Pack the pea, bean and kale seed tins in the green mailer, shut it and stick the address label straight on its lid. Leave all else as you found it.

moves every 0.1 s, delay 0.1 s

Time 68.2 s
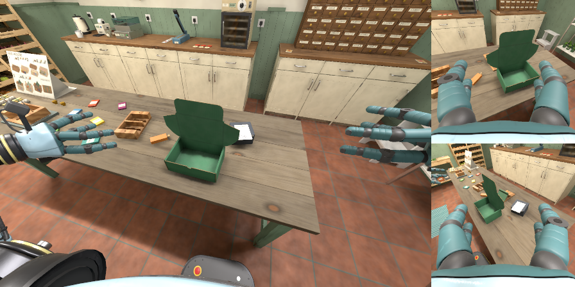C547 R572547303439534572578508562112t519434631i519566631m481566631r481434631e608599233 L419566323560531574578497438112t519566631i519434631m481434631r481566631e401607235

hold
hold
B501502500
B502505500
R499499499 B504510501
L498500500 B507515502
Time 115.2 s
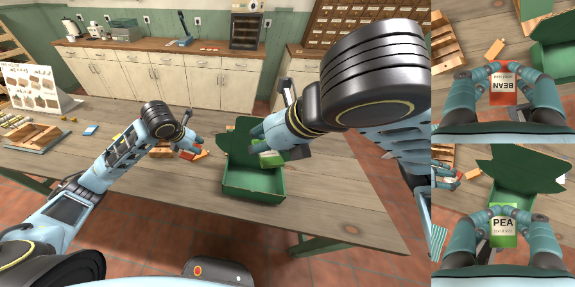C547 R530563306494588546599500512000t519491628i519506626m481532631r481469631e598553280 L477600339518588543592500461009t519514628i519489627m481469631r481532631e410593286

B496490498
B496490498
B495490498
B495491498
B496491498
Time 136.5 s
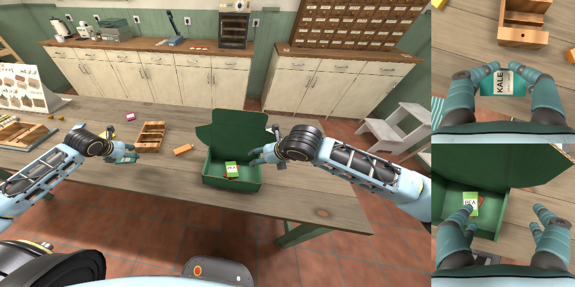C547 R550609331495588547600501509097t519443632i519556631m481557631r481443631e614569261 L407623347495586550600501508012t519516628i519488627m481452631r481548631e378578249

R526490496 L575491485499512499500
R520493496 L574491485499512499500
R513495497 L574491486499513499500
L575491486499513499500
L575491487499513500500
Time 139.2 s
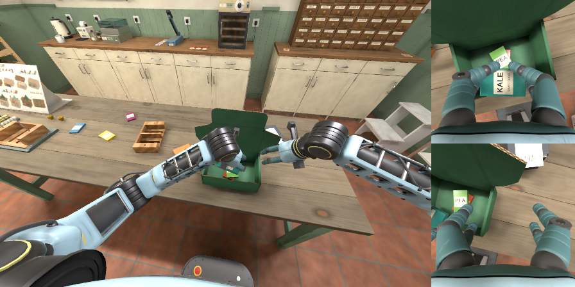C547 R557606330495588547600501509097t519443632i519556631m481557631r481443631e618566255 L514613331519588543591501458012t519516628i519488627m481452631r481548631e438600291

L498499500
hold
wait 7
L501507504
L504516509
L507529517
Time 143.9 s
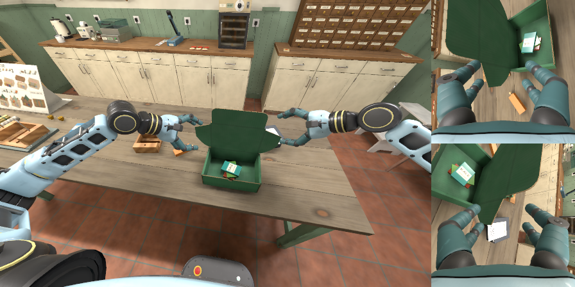C547 R560583345438561549482428567071t519456631i519544631m481543631r481456631e622562248 L478587343571562533474567431071t519544631i519456631m481456631r481543631e385574275

R502493510515468490500 L483480516521538505500
R502494510515468490500 L485481517522538505500
R502496510516468489500 L489484519521539505500
R502496510516467489500 L493487522521539505500
R502498510516467489500 L500491526521538506500
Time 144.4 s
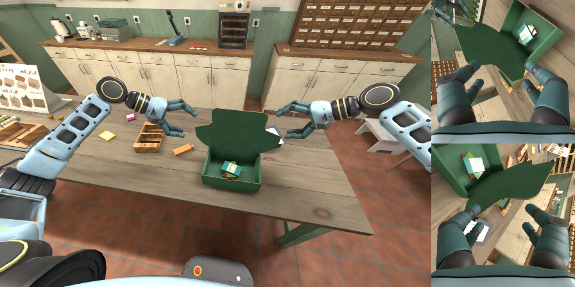C547 R561581349428563531446422533071t519456631i519544631m481543631r481456631e616564259 L472580351579561509442578477072t519544631i519456631m481456631r481543631e393576285

R502498510515467490500 L506495530522538506500
R501499509515468490500 L514500535522537506500
R501498509515469490500 L519504537521536506500
R501499507513473491500 L520505533518532506500
R501499505510479492500 L518505526515525505500
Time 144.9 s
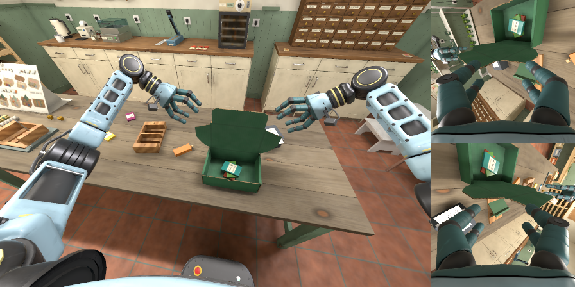C548 R562581353428568511431429488072t519456631i519544631m481543631r481456631e606562272 L477580365573567487440573533072t519544631i519456631m481456631r481543631e415569302

R500499502506487495500 L512503515510515504500
hold
hold
L500501499501500501500
R499499499
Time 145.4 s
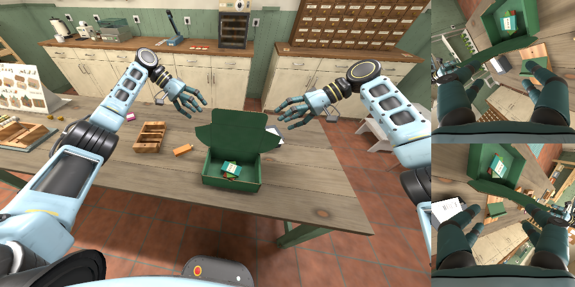C547 R562581354430571507430433476072t519456631i519544631m481543631r481456631e603560275 L480581369569570483443568547072t519544631i519456631m481456631r481543631e424564307

L500500499
hold
R495504499 L504504497
R487512500e498502501 L512512495
R479520501501500500500e497507501 L520520493
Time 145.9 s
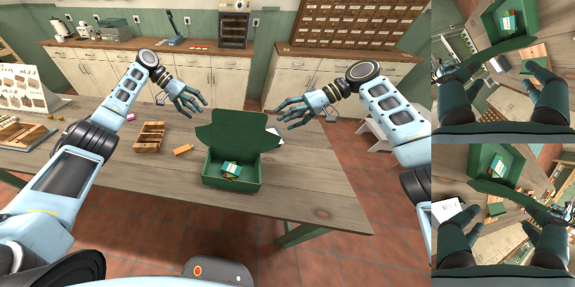C547 R561582354430571507430433476072t519456631i519544631m481543631r481456631e603561275 L481582368569570483443567547072t519544631i519456631m481456631r481543631e424565306

R474526502 L526525492
R476525504497504501500 L525524495497497501500
R483520507491510501500 L520520499492491502500
R492514510485518502500 L513514505485484504500
R499510513479524502500 L506510511479477505500
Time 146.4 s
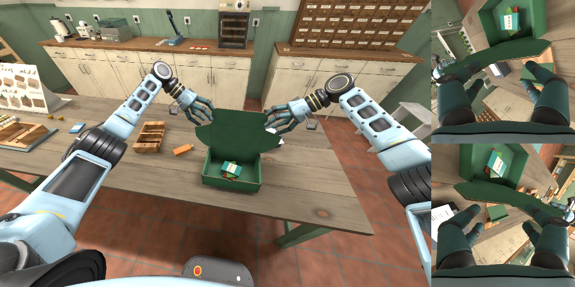C548 R553591357430571508429431488072t519456631i519544631m481543631r481456631e600564277 L490591368569571483438569536072t519544631i519456631m481456631r481543631e427569306

R502507510475529503500 L502507511476472506500
R501505503475532503500 L499506504476468506500
R496503493478533503500 L500504493479467505500e479513492
R489502482484532502500 L503502480484467504500
R482501475493527501500t500498500i500503499m500503500r500498500 L508501470492472501500t500503500i500497500m500498500r500503500
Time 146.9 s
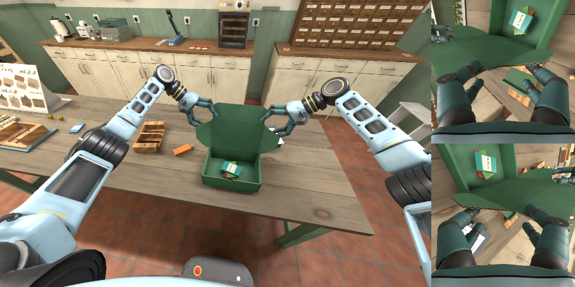C548 R552594358432572516438433541072t518456631i519544631m481543631r481456631e603565274 L491594369569572491428567484072t518544631i519456631m481456631r481543631e424572304

R477500471502520500500e530504467 L512501465501479499500
R476501469511512499500i500503499m500502500e528502466 L513501462510487498500t501503500i500496500m500498500r500502500
R476503467517505497500t501498501i500503500e525501466 L512502461517494497500t501502500i500496500
R479506464522499495500i500502500 L509506459523500497500i500496500
R482509461526494493500 L504509457527505497500i500496500
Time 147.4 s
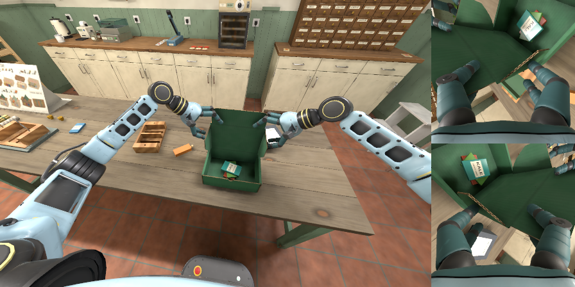C547 R544595347439570538443428541079t518452631i519547631m481546631r481454631e615566260 L495595355570570515433572481077t519548631i519454631m481454631r481546631e407581294

R486514460529493492500t501501500i500499500 L500514457529508498500
R488518461531493491500 L497518459531507498500t501499501
R490523462531494491500t500502500 L495523461532506497500i500501500
R491526464532495492500t500502500i500494501m500495500r500505500 L495526463533504497500t500498501i500502500
R492529466533495491500t500505500i500490500m500490500r500510500 L494529465534505497500t500497500
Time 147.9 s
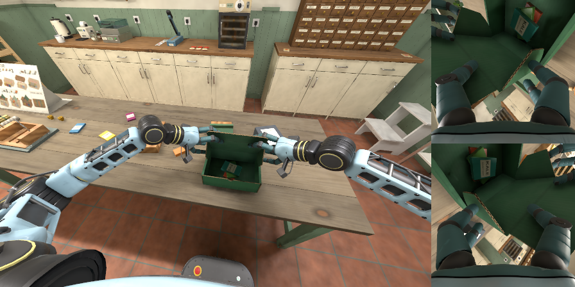C547 R540604331444553564431428500074t519453631i519544631m481544631r481457631e623568243 L494604339574553540435572524079t519547632i519453631m481454631r481546631e392585276

R493531468534494490500i500491500 L495531468535505499500
R497531470531494488500t500507500i500491500m500491500r500509500 L492531472533506501500t500497500i500506500m500507500r500493500
R502531474525493487500t500507500 L489531477528507503500t500496500i500509500m500510500r500490500
R507529478519494487500 L486529481523507505500t500495500i500510500m500511500r500489500
R510526483514495488500t500505500i500497500m500497500r500502500 L484526485518506506500t500494500i500508500m500506500r500494500
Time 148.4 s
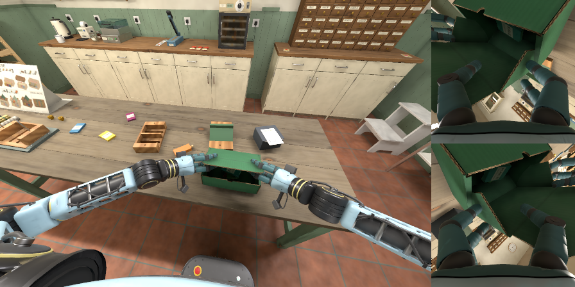C547 R539615321445536575422445470057t519461631i519534631m481534631r481467631e623575229 L491615330577536552437555555066t519543631i519461631m481462631r481538631e384585261

R510520487510496491500t500498500i500508500m500508500r500492500 L487520490512504506500t500503500i500493500m500491500r500509500
R507512492t500492500i500513500m500515500r500487500 L492512494i500491500m500488500
R503505496503499497500m500516499 L496505497503501502500m500488500r500509500
Rm500513499 Lm500492499
R500500499
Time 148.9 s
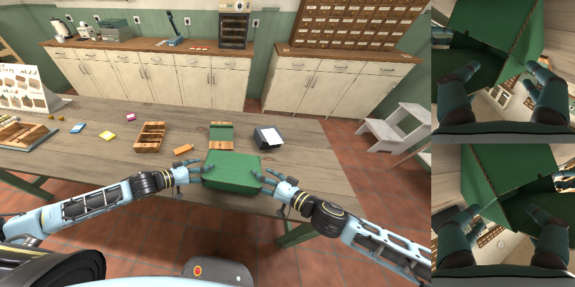C547 R542620318445534576419454462075t519454631i519545631m481549631r481455631e623577224 L487620327578535553437546563075t519545631i519455631m481451631r481545631e383585257

Ri500501500m500501500
Rm500496500 Lm500500499
Rm500495500 Lm500501500
Rm500496500 Lm500502500
Lm500502501
R501500499m500497501 L501499500m500503501
Lm500504501
Rm500497501 Lm500504500
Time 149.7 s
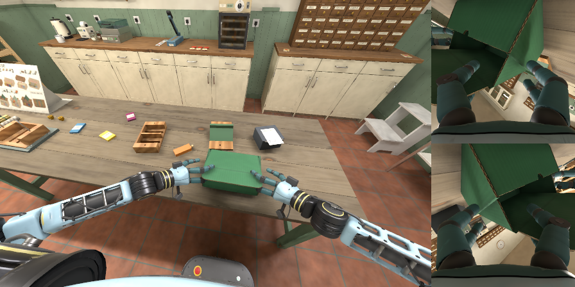C547 R542620318445534576419454462076t519454631i519546631m481547631r481454631e623577224 L487620328577535553437546563075t519546631i519454631m481451631r481546631e383585257

hold
Rm500497500 Lm500503500
hold
L497499499t500503500i500498500m500499500r500502500
L486498502499500500500m500499500
L472498505498500500500
L456498509497500500500m500499500
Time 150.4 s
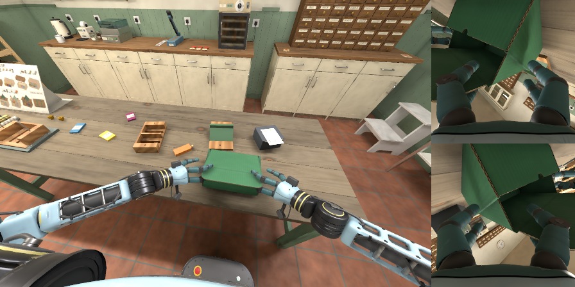C547 R542620318445534576419454462076t519454631i519546631m481546631r481454631e623577224 L484620328578535552437546562079t519548631i519453631m481453631r481547631e380580257

L448496511496498499500t500506500i500493500m500492500r500507500
L461487514486490497500t500518500i500481500m500481500r500519500
L483477515475482495500t500516500
L503470516466476493500
L512467516462473492500r500504499
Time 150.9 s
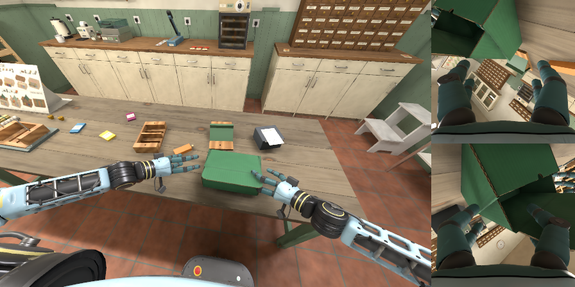C547 R542620318445534576419454462076t519454631i519546631m481546631r481454631e623577224 L471614335571545555431562538112t519565632i519435632m481435631r481565632e376565259

L515466515461472492500
L517467514461472492500
L518470514461473492500
L520474514461473492500
L523479513461473492500
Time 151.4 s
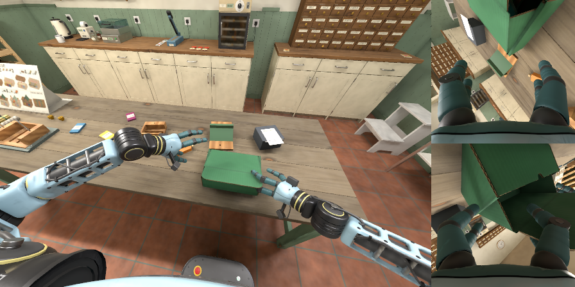C547 R542620318445534576419454463076t519454631i519546631m481546631r481454631e623577224 L478602342556567548438573470112t519566632i519434631m481434631r481566631e386580271

L526484512460473492500
L529491511460473493500
L531496511461472493500
Rm500499500 L534503510461472493500
L537509509461472492500
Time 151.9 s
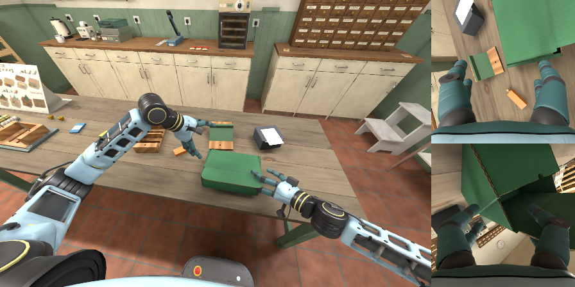C547 R542620318445534576419454463076t519454631i519546631m481546631r481454631e622577224 L489599346550583524469543415112t519566632i519434631m481434631r481566631e408587291

L540515508461472492500
L542521507461472492500
L544525507461472493500
L545528507462472492500
L546530507462472492500
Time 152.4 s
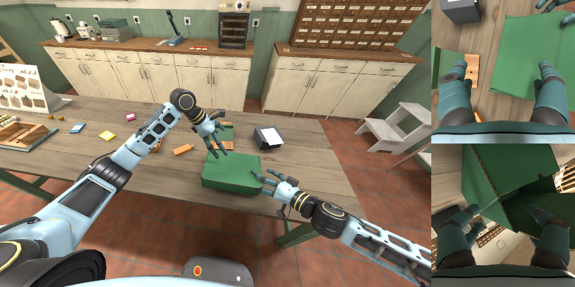C547 R542620318445534576419454463076t519454631i519546631m481546631r481454631e622577224 L507607349555583496510489401112t519566632i519434631m481434631r481566631e429589299

L544531506463473492500
L538532502469477493500
L528532499477483495500
L517530495487490496500
L507526493495496497500
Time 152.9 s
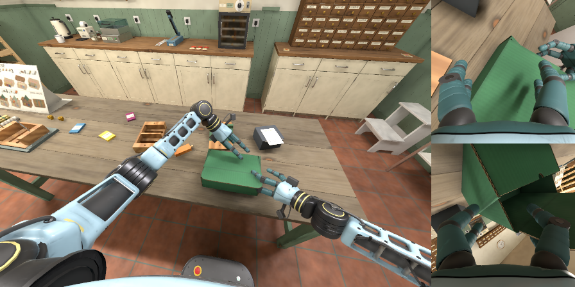C547 R542620318445534576419454463076t519454631i519546631m481546631r481454631e622576223 L522620350565573480534448421112t519566632i519434631m481434631r481566631e443591298

L502518493
hold
hold
L499501499501500500500
Rm500500499
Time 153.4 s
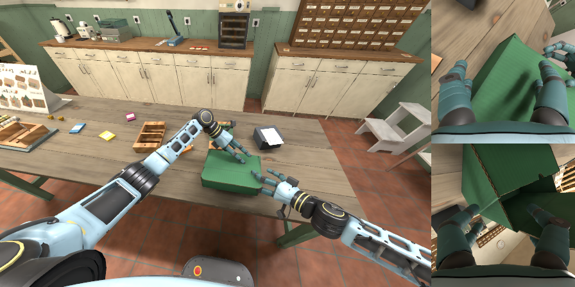C547 R542620318445534576419454462076t519454631i519546631m481545631r481454631e622577223 L523624349567572480534447422112t519566632i519434631m481434631r481567630e443593297

Rm500501500
R507499498t500498500i500502500m500503500r500498500 Lr500498501
R522499496
R535499493499500500500r500498500
R541498491498500500500 Lr500497501
R535496491497499499500
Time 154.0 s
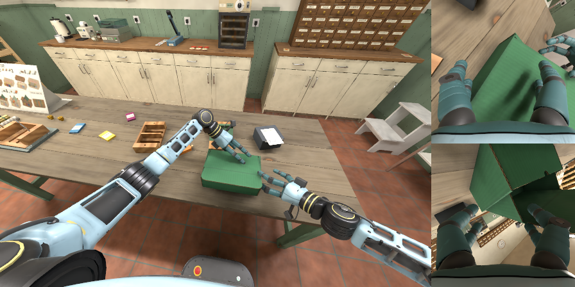C547 R552620316445535576419454463079t519452631i519548631m481548631r481453631e624571218 L523624349567572480534447422112t519566632i519434631m481434631r481567631e443593297

R516494494496499499500 L499502498502502500500r500497501
R497492498496500500500 L500504498504503499500
R486492501496500500500 L500506498504504499500
R484492502496501500500 L501506498505504499500r500497502
R483493501495501499500 L501505497505504499500r500496502
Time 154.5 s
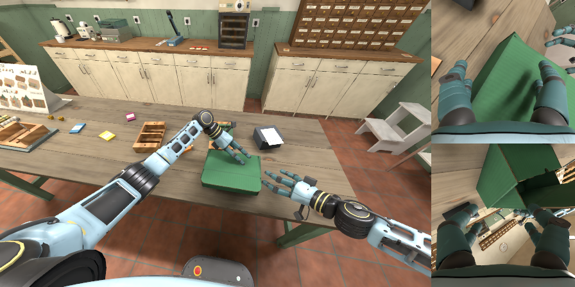C547 R552618316445539574420452465079t519452631i519548631m481548631r481452631e625564220 L524626348567572480530449419112t519566632i519434631m481434631r481568630e443594296

R483493500495500499500 L501505497505504499500
R478492500494499499500 L501506497505504499500r500495502
R464488502491499499500 L502511497505504499500
R448482504487499499500 L502514497505505499500r500495502
R435478505484498499500 L501512497504504499500
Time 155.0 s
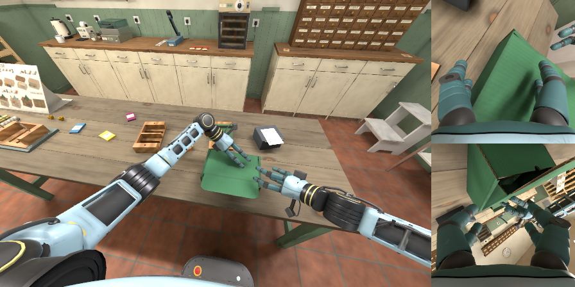C547 R541613318446547570419449471079t519452631i519548631m481548631r481452631e625567229 L525629348567572480524454415112t519566632i519434631m481434631r481567631e444595296

R429477503482497499500
R428479499480497499500
R428482494478498498500 Lr500495501
R431490483474498498500
R435499472471498498500
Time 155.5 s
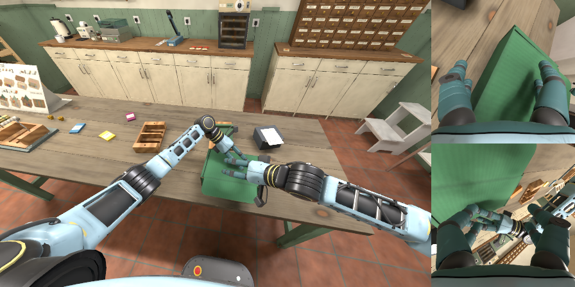C547 R512606317445566551419444485079t519452631i519548631m481548631r481452631e611581257 L525630347567572480522455413112t519566632i519434631m481434631r481566631e444595295

R441508463470498498500 Lr500495502
R448515458470498498500
R460523463476498498500
R473529472483499499500 Lr500494502
R486535481
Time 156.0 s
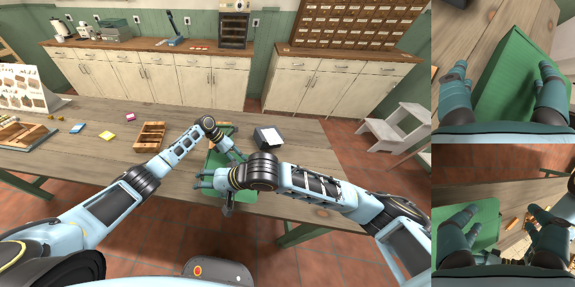C547 R492614301446581521417444505079t519452631i519548631m481548631r481452631e594588271 L525630347567572480522455413112t519566632i519434631m481434631r481566631e445595295

R493538487
R497539490
R498540491
R499539493r500497500
R500534496 Lr500496502
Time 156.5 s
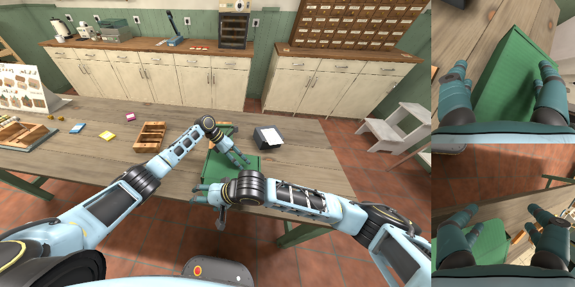C547 R490630297446582519417444507079t519452631i519548631m481548631r481456631e593594267 L525630347566572480522455413112t519566632i519434631m481434631r481565631e444595296

R501522499r500494500
R501511500r500495499 Lm500501501
hold
R500501501
R500500501500499500500
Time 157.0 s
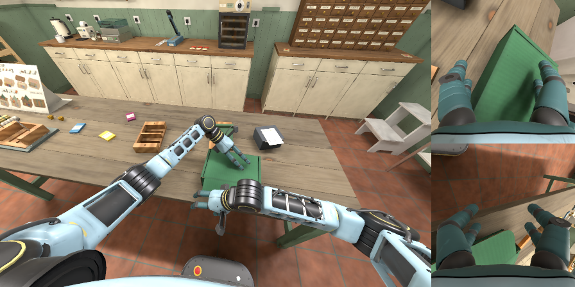C547 R490636297446582519417444507079t519452631i519548631m481548631r481450631e593596265 L525630347566572480522455413112t519566632i519434631m481433631r481566631e445595296

Rr500499500
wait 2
R501494505r500501500 L496493500494492502500
R502489511 L492484501487485504500m500502501r500496502
R503482518 L490477504483481505500r500498501
R504476523 L491477505483480505500r500502499e494492506
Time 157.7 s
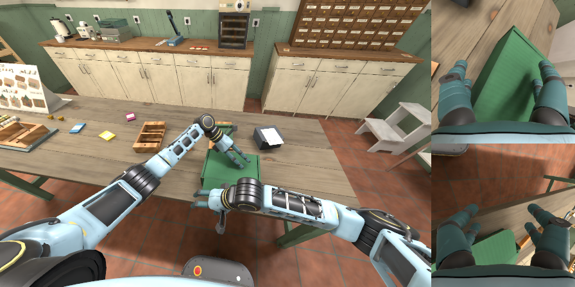C547 R491634298446582518417444508079t519452631i519548631m481548631r481450631e593595266 L523628348566572480531449420112t519566632i519434631m481431630r481562633e444594296

R504471526r500502501 L493480506485482504500m500505502r500503499
R504468525r500503501 L495485506488485503500r500503499
R504469523 L497490504492490502500m500506502r500502499
R504472521 Lm500507502
R504478520
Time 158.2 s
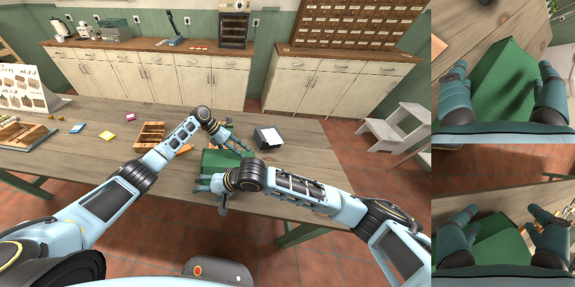C547 R492623307446582518417444507079t519452631i519548631m481548631r481452631e593589271 L521622351567572480548438438112t519566632i519434631m481432630r481566632e443592298

R504484520 Lm500507503
R503490518r500501500 L501501497501500500500m500506502
R503494515 L501503495503502500500
R503495512 L502507492505505500500r500497501
R504495509r500497499 L503510490506507499500r500496502
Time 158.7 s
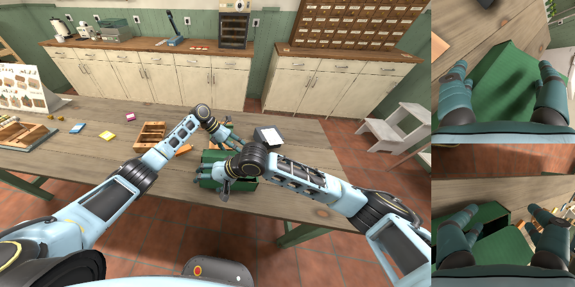C547 R493619313445582517418444508079t519452631i519548631m481548631r481456632e592587273 L521620352568571481547438437112t519566632i519434631m481435631r481568630e443591298

R504495506 L503513489507508499500m500504502
R502496500r500496499 L503512491509508498500r500495502
R500497496 L504512492509508498500r500492503
R499498493 L504512493510509498500r500491503
R498497489 L506511495512512497500m500502501r500491503
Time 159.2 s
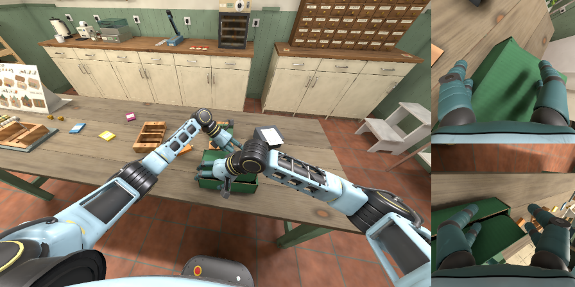C547 R494618314446582518418444507079t519452631i519548631m481548631r481451631e592587273 L522625348567572480538444426112t519566632i519434631m481435632r481570629e442594296

R497495486 L508509496515515496500r500490504
R496491481r500501500 L510507498517517495500
R495487477 L509506498516516495500m500499500r500492503
R496484478 L508505499514514496500m500497499
R497481483 L507505499512512497500
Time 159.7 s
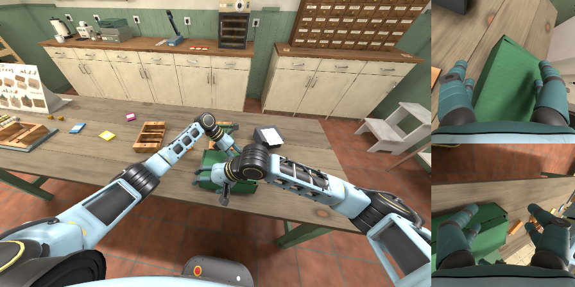C547 R492615307446582518417444506079t519452631i519548631m481548631r481451631e592587273 L526628347567572480517459410112t519566632i519434631m481436632r481566631e445594296

R498481489 L505505499509508498500m500498499r500493502
R498481493r500501501 L503504499506505499500
R499485496
R499488498
R500492499
